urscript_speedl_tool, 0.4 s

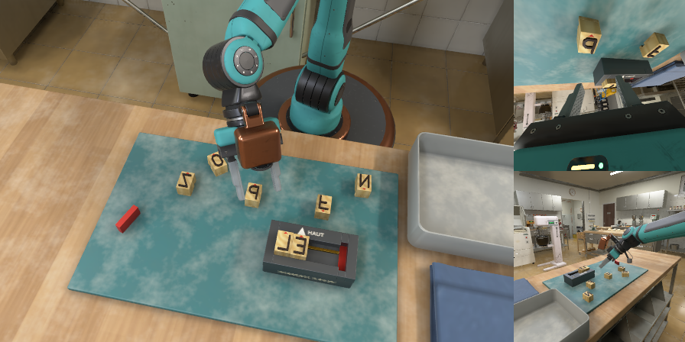R 7 645 406, 20 71 -67, 96 0 29, 58. Camera 745, 0 82 57, 100 -1 0

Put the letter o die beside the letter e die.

speedl(in_tool([0.055, -0.026, -0.040, 0.51, -0.03, 0.53]), a=5)
rq_move(122)
